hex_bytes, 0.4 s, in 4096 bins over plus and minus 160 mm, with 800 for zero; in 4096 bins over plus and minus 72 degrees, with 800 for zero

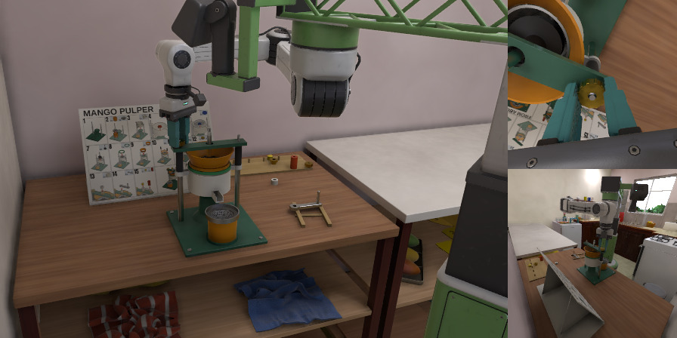R -184 447 1211, 0 100 0, -54 0 -84, 28. Base. Camera 703, 2 40 92, 100 -4 0

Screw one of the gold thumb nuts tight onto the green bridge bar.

8008098027FF7FBD6EFFF800800800
